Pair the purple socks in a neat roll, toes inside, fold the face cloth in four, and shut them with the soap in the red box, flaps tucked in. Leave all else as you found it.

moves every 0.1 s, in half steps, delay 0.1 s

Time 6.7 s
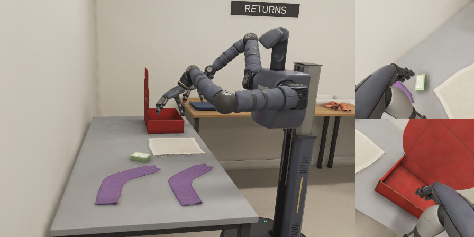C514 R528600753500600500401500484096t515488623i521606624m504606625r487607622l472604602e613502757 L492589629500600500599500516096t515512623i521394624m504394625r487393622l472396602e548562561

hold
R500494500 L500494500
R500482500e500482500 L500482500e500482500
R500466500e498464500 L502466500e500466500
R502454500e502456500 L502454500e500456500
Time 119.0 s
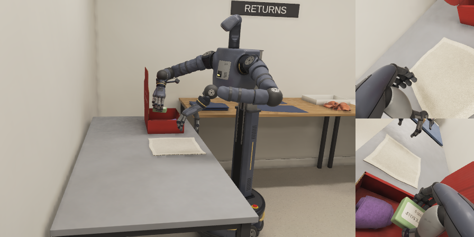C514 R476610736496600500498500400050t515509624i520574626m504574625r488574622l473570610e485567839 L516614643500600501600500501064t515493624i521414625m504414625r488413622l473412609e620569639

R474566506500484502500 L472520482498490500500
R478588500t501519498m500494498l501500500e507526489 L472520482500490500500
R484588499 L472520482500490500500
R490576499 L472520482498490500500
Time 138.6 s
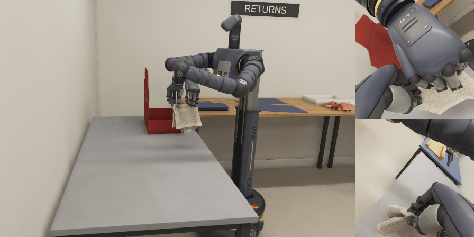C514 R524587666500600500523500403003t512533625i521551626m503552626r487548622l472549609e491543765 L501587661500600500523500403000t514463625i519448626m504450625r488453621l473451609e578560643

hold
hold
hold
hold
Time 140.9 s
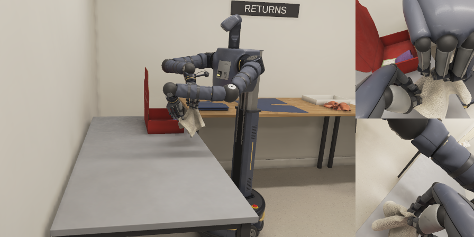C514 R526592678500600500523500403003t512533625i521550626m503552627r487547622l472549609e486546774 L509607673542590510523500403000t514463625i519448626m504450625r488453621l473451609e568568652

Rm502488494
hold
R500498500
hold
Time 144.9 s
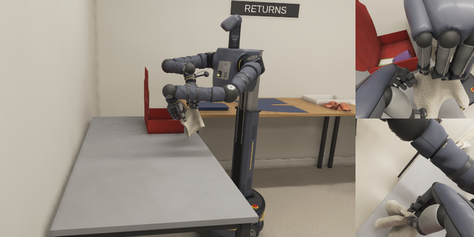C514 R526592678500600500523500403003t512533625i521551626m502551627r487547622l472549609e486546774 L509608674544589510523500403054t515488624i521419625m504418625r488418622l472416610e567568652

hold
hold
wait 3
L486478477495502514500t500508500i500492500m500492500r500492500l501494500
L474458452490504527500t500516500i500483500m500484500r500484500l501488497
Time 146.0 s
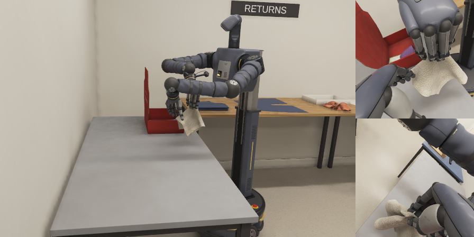C514 R526592678500600500523500403003t512533625i521551626m502551627r487547622l472549609e486546774 L505602659525597504519499402096t515510624i521398625m504396626r488395622l472400605e569562648

R481484538 L533502443495504533500l500498499
R475484534 L539500461493502535500
R466486521e486490529 L544498472495500535500i500499500l500499499
R460490505e492490519 L546500478495500533500
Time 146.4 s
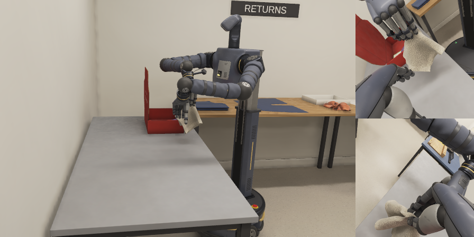C514 R522589685500600500523500403003t512533625i521551626m502551627r487547622l472549609e482545781 L511602645500600500516500401096t515512623i521395624m504394625r488393622l472396603e585564641

R456492498e495496512 L547500488495500533500
R455492496e497496508 L548500502495500535500
R455492496 L550500518495500535500
R455490496 L551498532495500535500
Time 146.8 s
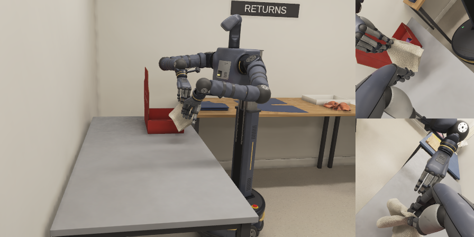C514 R512587685500600500523500403003t512533625i521551626m502551627r487547622l472549609e481544784 L520602642474597495516499401096t515512623i521394624m504394625r488393622l473399604e608565637

R456490498 L547498538497500534500e608468501
R460492497 L544498543497500532500e603456506
R476494498 L536498553495500533500e589448509
R492498499 L526498568495502535500
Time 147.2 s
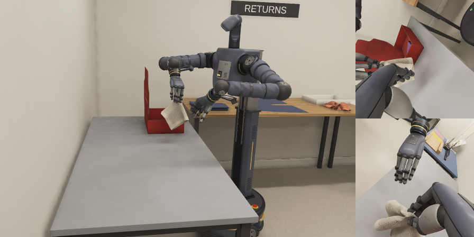C514 R504585685500600500523500403003t512533625i521551626m502551627r487547622l472549609e480544785 L529601648453588492516500401096t515512623i521394624m504394625r488393622l473399604e632559637

L511498583495502535500
L494500593495500533500
L480502596496500530500
L469502593498500526500
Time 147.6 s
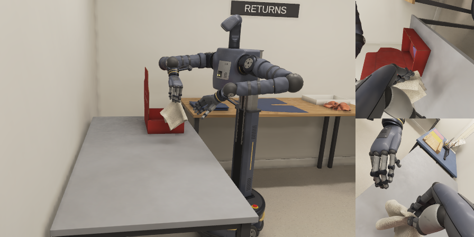C514 R502585684500600500523500403003t512533625i521551626m502551627r487547622l472549609e480544785 L532601667430571488516499401096t515512623i521394624m504394625r488393622l473399604e644550639

L455502586497500518500
L444502573499500512500
L459500543
L485500513
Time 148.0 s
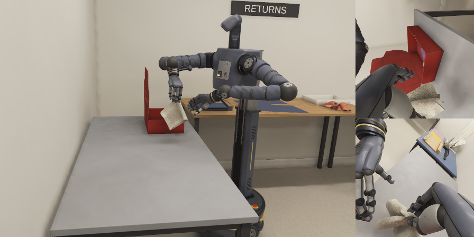C514 R502585684500600500523500403003t512533625i521551626m502551627r487547622l472549609e480543785 L524601684421560487516500401096t515512623i521394624m504394625r488393622l473399604e636564640

hold
hold
hold
hold
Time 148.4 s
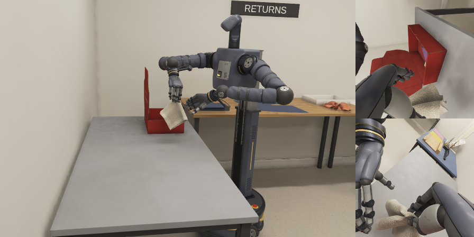C514 R502585684500600500523500403003t512533625i521551626m502551627r487547622l472549609e480543785 L521601687420559487516500401096t515512623i521394624m504394625r488393622l473399604e634567640

hold
hold
hold
R500500500
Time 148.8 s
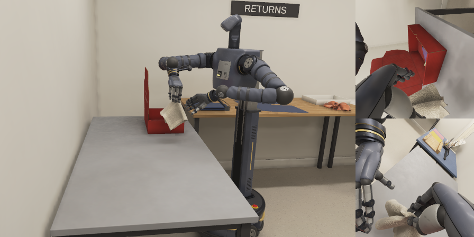C514 R502585684500600500523500403003t512533625i521551626m502551627r487547622l472549609e480544785 L520601687420559487516500401096t515512623i521394624m504394625r488393622l473399604e634567640

hold
hold
hold
hold
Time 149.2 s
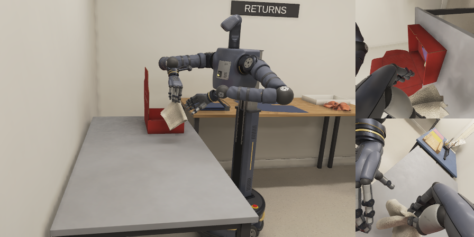C514 R502585684500600500523500403003t512533625i521551626m502551627r487547622l472549609e480544785 L521601687420559487516500401096t515512623i521394624m504394625r488393622l473399604e634567640

hold
hold
hold
hold
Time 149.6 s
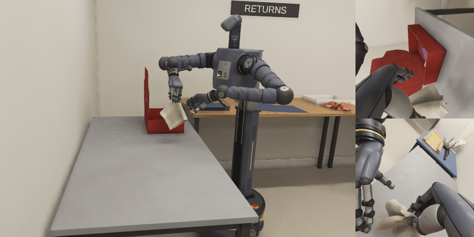C514 R502585684500600500523500403003t512533625i521551626m502551627r487547622l472549609e480544785 L521601687420559487516500401096t515512623i521394624m504394625r488393622l473399604e634567640

hold
hold
hold
hold
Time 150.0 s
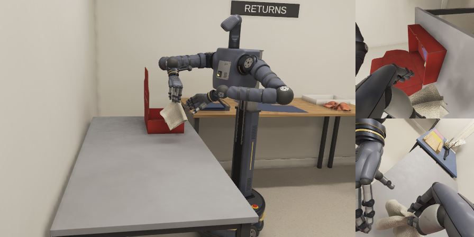C514 R502585684500600500523500403003t512533625i521551626m502551627r487547622l472549609e480544785 L521601687420559487516500401096t515512623i521394624m504394625r488393622l473399604e634567640

R500500502
hold
hold
hold
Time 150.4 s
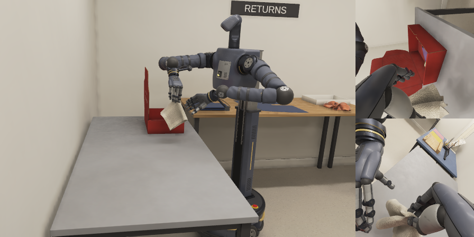C514 R502585684500600500523500403003t512533625i521551626m502551627r487547622l472549609e480544785 L521601687420559487516500401096t515512623i521394624m504394625r488393622l473399604e634567640

hold
hold
hold
hold
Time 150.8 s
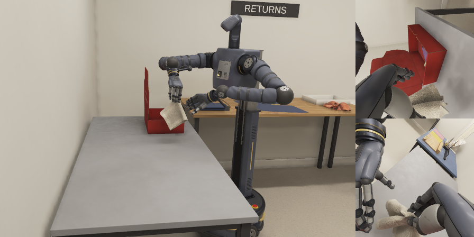C514 R502585684500600500523500403003t512533625i521551626m502551627r487547622l472549609e480544785 L521601687420559487516500401096t515512623i521394624m504394625r488393622l473399604e634567640

hold
hold
hold
hold
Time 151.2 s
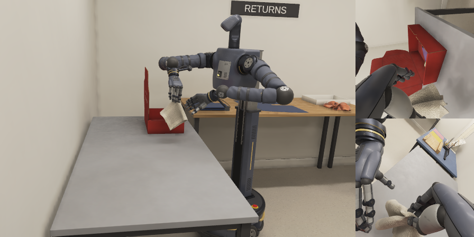C514 R502585684500600500523500403003t512533625i521551626m502551627r487547622l472549609e480544785 L521601687420559487516500401096t515512623i521394624m504394625r488393622l473399604e634567640

hold
hold
L482512497
L463522493
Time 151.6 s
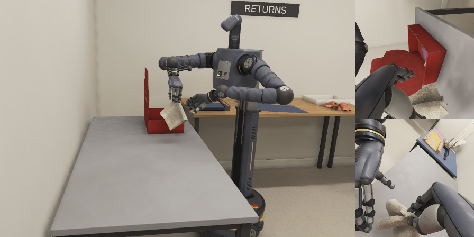C514 R502585684500600500523500403003t512533625i521551626m502551627r487547622l472549609e480544785 L521601687420559487516500401096t515512623i521394624m504394625r488393622l473399604e634567640

L457526491
L457528491
L457526491
L461522491
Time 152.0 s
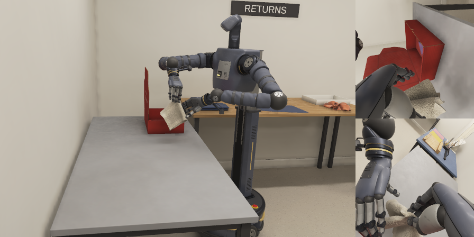C514 R502585684500600500523500403003t512533625i521551626m502551627r487547622l472549609e480544785 L512606686420559487516500401096t515512623i521394624m504394625r488393622l473399604e627575642

L476514496
hold
hold
L502498500
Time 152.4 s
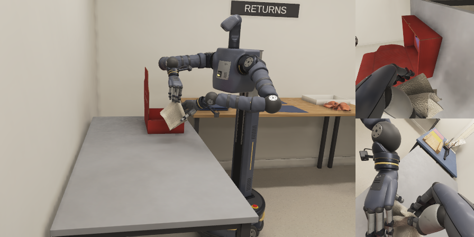C514 R502585684500600500523500403003t512533625i521551626m502551627r487547622l472549609e480544785 L506610685420559487516500401096t515512623i521394624m504394625r488393622l473399604e622579644

hold
R500500500
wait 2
Lt500491501i500505501m500505500r500505500l500505503
hold
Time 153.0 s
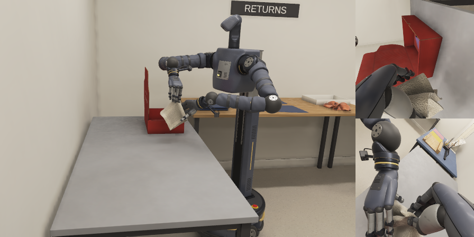C514 R502585684500600500523500403003t512533625i521551626m502551627r487547622l472549609e480544785 L506609684420559487516500401096t515512623i521394624m504394625r488393622l473399604e622579644

Lt500492501i500505501m500505500
Lt500494500i500500499m500505500r500504500l500503501
Lt500494500m500505500
Lt500495500i500496498m500505500r500504500l500502501
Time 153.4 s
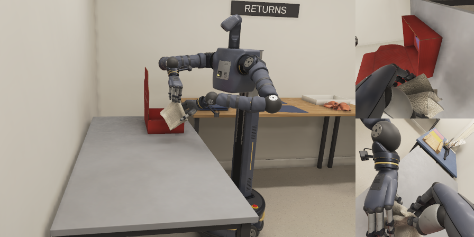C514 R502585684500600500523500403003t512533625i521551626m502551627r487547622l472549609e480544785 L506609684420559487516500401086t515503624i521404627m504399625r488398622l473404607e622579644

Lt500494500m500505500r500504500l500509502
Lt500494500m500505500r500504500l500511502
Lt500495500i501491498m500505500r500504500l500508501
Lt500495500m500505500r500504500l500505500
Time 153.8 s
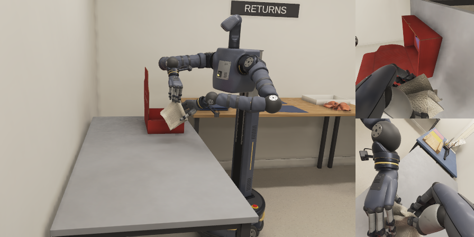C514 R502585684500600500523500403003t512533625i521551626m502551627r487547622l472549609e480544785 L506609684420559487516500401074t515495624i520405627m504407625r488404622l473414609e622579644

Lt500495500m500505500r500504500l500505500
Li500496499m500505500r500504500l500505500
Lt500496500m500505500r500504500l500505500
Lt500496500m500505500r500504500l500505500
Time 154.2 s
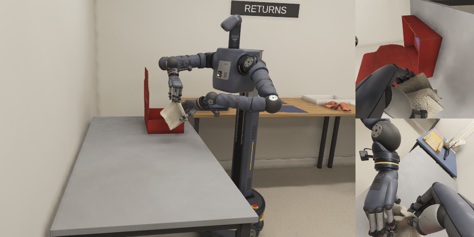C514 R502585684500600500523500403003t512533625i521551626m502551627r487547622l472549609e480544785 L506609684420559487516500401069t515489624i521398625m504413625r488409622l473421609e622579644

Lm500505500r500504500l500505500
Lt500497500m500505500r500504500l500505500
Lt500497500m500505500r500504500l500505500
Lt500497500m500505500r500505500l500505500
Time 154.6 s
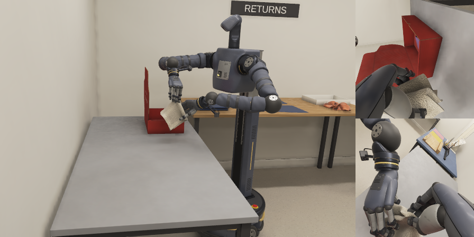C514 R502585684500600500523500403003t512533625i521551626m502551627r487547622l472549609e480544785 L506609684420559487516500401063t515485624i521396625m504419625r488414622l473427609e622579644

Lt500497500m500505500r500505500l500505500
Lt500497500m500505500r500505500l500505500
Lt500497500m500505500r500505500l500505500
Lt500497500m500505500r500505500l500505500
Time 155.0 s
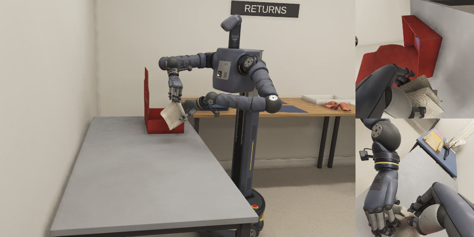C514 R502585684500600500523500403003t512533625i521551626m502551627r487547622l472549609e480544785 L506609684420559487516500401057t515482624i521396625m504425625r488419622l472432609e622579644

Lt500497500m500505500r500505500l500505500
Lt500497500m500505500r499506500l500505500
Lt500497500m500505500r499506500l500505500
Lt500497500m500505500r500506500l500505500
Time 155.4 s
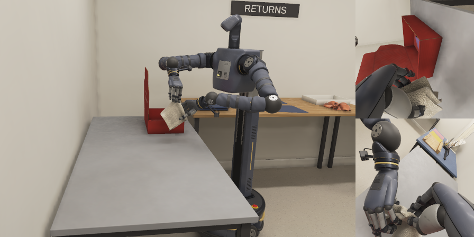C514 R502585684500600500523500403003t512533625i521551626m502551627r487547622l472549609e480544785 L506609684420559487516500401050t515479624i521396625m504431625r488426622l472438609e622579644

Lt500497500m500505500r500506500l500505500
Lt500497500m500505500r500506500l500505500
Lt500496500m500505500r500506500l500505500
Lt500496500m500505500r500506500l501506500
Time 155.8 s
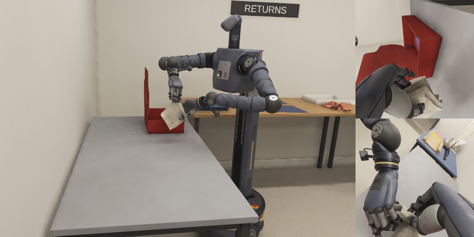C514 R502585684500600500523500403003t512533625i521551626m502551627r487547622l472549609e480544785 L506609684420559487516500401043t515475624i521396625m504438625r487434622l472445609e622579644

Lt500496500m500505500r500506500
Lt500496500m500505500r500506500
Lt500496500m500505500r500506500
Lt500496500m500506500r500506499
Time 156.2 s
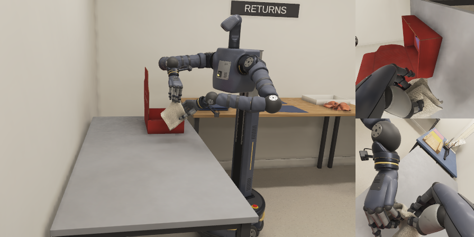C514 R502585684500600500523500403003t512533625i521551626m502551627r487547622l472549609e480544785 L506609684420559487516500401036t515471625i521396625m504444626r487442622l472450610e622579644

Lt500495500m500506500r500506499
Lt500494500m500507499r500506500
Lt500493499m500507499r500505500
Lt500495498i500501500m500504498r500499501l499497500
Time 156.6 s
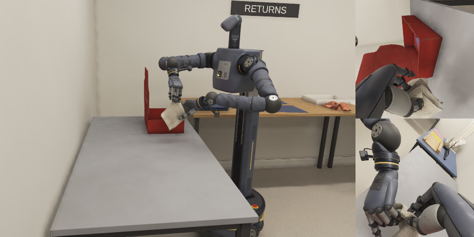C514 R502585684500600500523500403003t512533625i521551626m502551627r487547622l472549609e480544785 L506609684420559487516500401033t515470625i521396625m504448627r487449622l472450610e622579644

Lt501484495i500507502m501507496r500479500l499480500
Lt503474491i499513503m501509495r500480500l500478500
Lt504468487i499516503m502511494
Lm502512494
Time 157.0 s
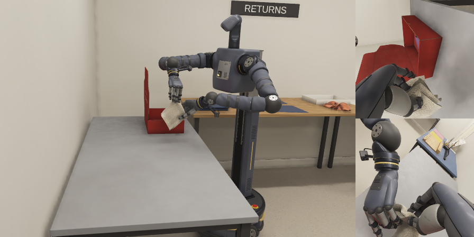C514 R502585684500600500523500403003t512533625i521551626m502551627r487547622l472549609e480544785 L506609684420559487516500401025t515465624i521403627m503448627r487435622l471435610e622579644

hold
L500500500
Lt500479490i500501500
hold
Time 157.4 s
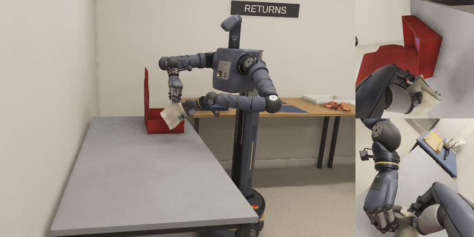C514 R502585684500600500523500403003t512533625i521551626m502551627r487547622l472549609e480544785 L506609684420559487516500401013t518458622i520414628m505445628r487431622l472428610e622579644

hold
hold
hold
hold
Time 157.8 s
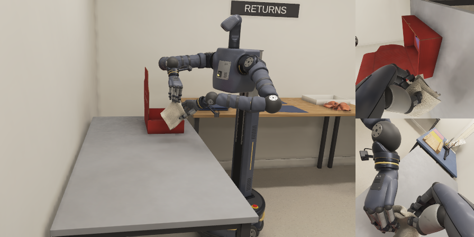C514 R502585684500600500523500403003t512533625i521551626m502551627r487547622l472549609e480544785 L506609684420559487516500401012t519457622i520415628m505444628r487431622l472428610e622579644

L500500502
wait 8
L500500502
hold
hold
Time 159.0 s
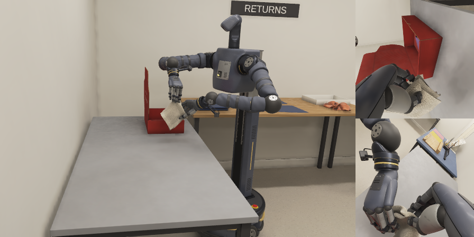C514 R502585684500600500523500403003t512533625i521551626m502551627r487547622l472549609e480544785 L506609685420559487516500401012t519457622i520415628m505444628r487431622l472428610e622579644

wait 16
L514494503501500488500
R500500500500502500500 L526490504504500474500
L530486504506500469500
R500498500500502500500 L531484506506500469500
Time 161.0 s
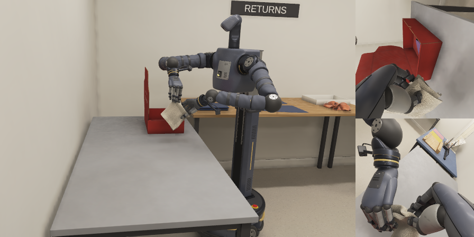C514 R502585684500600500522500403003t512533625i521551626m502551627r487547622l472549609e480544785 L509609685426566488516500401012t519457622i520415628m504444628r487431622l472428610e621577642

R500498500500504500500 L531480506506500469500
L529478506506500469500
R498498500500502500500 L527476506506500469500
R498498500500502500500 L525476506506500469500
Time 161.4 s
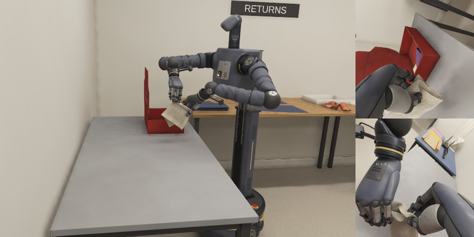C514 R502586684500600500521500402003t512533625i521550626m502551627r487547622l472549609e480544785 L516605686443582491516500401012t519457622i520415628m504444628r487431622l472428610e618573640

L522474504505500467500
R498498500500504502500 L520472504503500468500
L518470503504500470500
Rt506533486 L514468503506500469500
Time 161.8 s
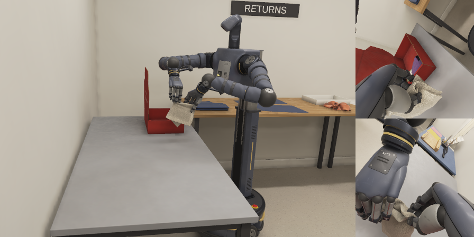C514 R502586684500600500519500402003t512533625i521550626m502551627r487547622l472549609e480543785 L522599687464593494516500401012t519456622i520415628m504443629r487431622l472428610e611570638

R494496500500502502500 L512466503506500469500
R492498501500504502500 L510464503506500469500
L508464501505498467500
L504466502504500470500m501518491
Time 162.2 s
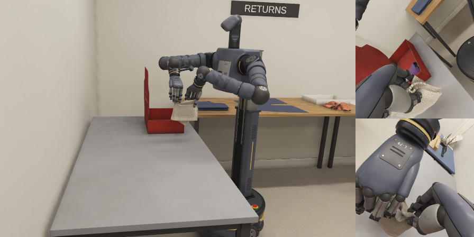C514 R503585684500600500517500402002t513534625i521550626m502551627r487547622l472549609e480543785 L525592688486599498515500401011t519455622i520415628m504443629r487431622l472428610e602567638

R496498500500502500500i498481492 L502478502503500482500
hold
Rm503490495
hold
